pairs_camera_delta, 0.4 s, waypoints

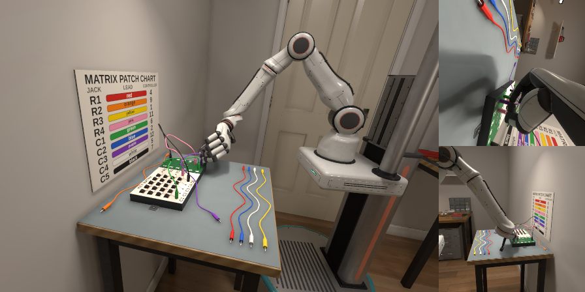R -83 53 852, -83 53 -18, 41 34 -85, 0, tips 24 55 154, 27 76 156, 9 62 102, -14 57 91, -30 56 82. Base. Camera 413, 9 -94 -34

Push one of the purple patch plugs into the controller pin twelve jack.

position x=+0 y=+4 z=+1 rotation rx=+0.0 ry=+0.0 rz=+0.0 thumb thumb_x=+3 thumb_y=+21 thumb_z=-12 index index_x=+4 index_y=-20 index_z=-12 middle middle_x=+0 middle_y=-1 middle_z=-7 ring ring_x=+0 ring_y=+1 ring_z=-6 little little_x=+1 little_y=+1 little_z=-5 | base forward=+0 left=+0 turn_left=+0.0
